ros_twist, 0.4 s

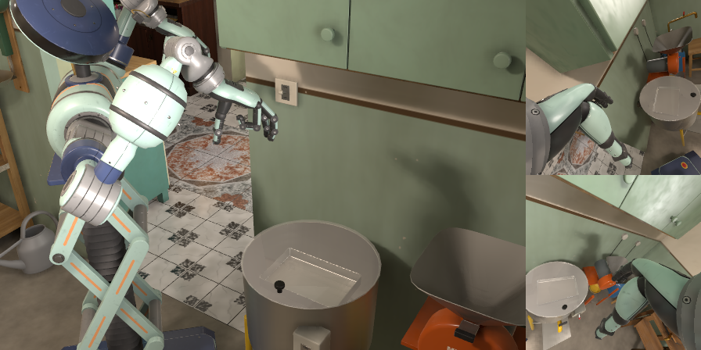R 405 -464 1349, 0 1 -100, 100 -2 0, 93, tips 15 -8 124, 24 98 126, 6 102 125, -10 40 66. L 315 -19 1355, 0 0 -100, -100 0 0, 96, tips 15 12 123, 21 -106 124, 4 -106 125, -13 -107 122. Camera 268 -1502 1858, 14 85 -50, 98 -18 -3

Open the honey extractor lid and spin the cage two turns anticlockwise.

right_twist: {linear: {x: 0.027, y: 0.034, z: -0.212}, angular: {x: 0.24, y: -0.16, z: -0.40}}
right_gripper: {position: 0.070}
right_thumb: {thumb_x: 0.001, thumb_y: 0.021, thumb_z: 0.001}
right_index: {index_x: 0.000, index_y: -0.019, index_z: 0.000}
right_middle: {middle_x: 0.000, middle_y: -0.026, middle_z: 0.000}
right_ring: {ring_x: 0.000, ring_y: 0.000, ring_z: 0.000}
left_twist: {linear: {x: 0.000, y: 0.000, z: 0.000}, angular: {x: 0.00, y: 0.00, z: 0.00}}
left_gripper: {position: 0.096}
left_thumb: {thumb_x: 0.000, thumb_y: 0.000, thumb_z: 0.000}
left_index: {index_x: 0.000, index_y: 0.000, index_z: 0.000}
left_middle: {middle_x: 0.000, middle_y: 0.000, middle_z: 0.000}
left_ring: {ring_x: 0.000, ring_y: 0.000, ring_z: 0.000}
